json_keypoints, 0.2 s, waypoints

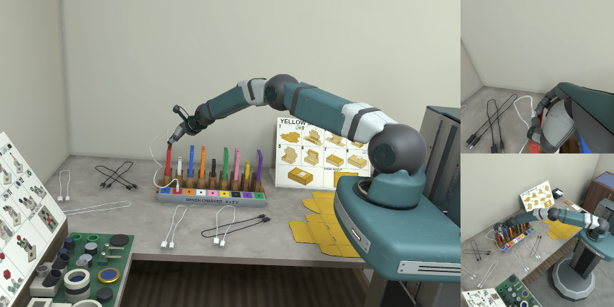R 593 -640 186, 65 0 -76, -11 -99 -9, 2, tips 17 34 107, 19 57 109, 6 45 63. Base. Camera 481 743 707, -9 -93 -37, -99 5 10
{"arm": {"points": [515.6, -640.2, 277.7, 594.6, -629.2, 187.4, 592.3, -650.9, 185.3], "thumb": [16.7, 34.3, 106.7], "index": [18.7, 57.2, 109.5], "middle": [6.4, 45.3, 62.9]}, "base": [0.0, 0.0, 0.000]}

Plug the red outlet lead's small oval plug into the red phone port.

{"arm": {"points": [512.0, -640.8, 275.9, 590.3, -630.5, 185.0, 588.3, -650.3, 183.2], "thumb": [19.6, 54.3, 93.7], "index": [23.4, 36.0, 92.6], "middle": [6.4, 45.4, 62.9]}, "base": [-0.2, 0.0, 0.000]}
